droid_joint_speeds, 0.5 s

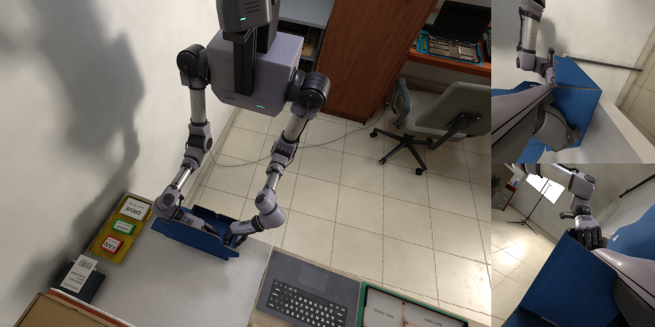R joints 15 -6 81 55 -88 -82, 481 -33 805, 5 41 -91, 7 91 41, 0, tips 33 79 94, 26 110 121, 5 40 64, -11 37 59, -27 36 54. L joints -1 -9 109 37 -72 -108, 496 103 847, 68 -8 -73, 3 100 -9, 5, tips 15 -39 123, 21 -59 125, 5 -60 125, -12 -60 121, -31 -63 109. Torso joints 488. Base. Camera 769 242 1921, -51 -18 -84, -35 94 1

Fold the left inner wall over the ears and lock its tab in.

[0.00, 0.00, 0.00, 0.00, 0.00, 0.00, 1.00, 0.000, 0.000, 0.000, 0.000, 0.000, 0.000, 0.000, 0.000, 0.000, 0.000, 0.000, 0.000, 0.000, 0.000, 0.000, -0.01, -0.01, 0.00, -0.01, 0.00, -0.02, 1.00, 0.005, -0.031, -0.019, 0.000, 0.014, -0.005, 0.000, 0.010, -0.003, 0.000, 0.002, 0.000, 0.001, 0.007, -0.002, 0.000, 0.000, 0.000, 0.000]
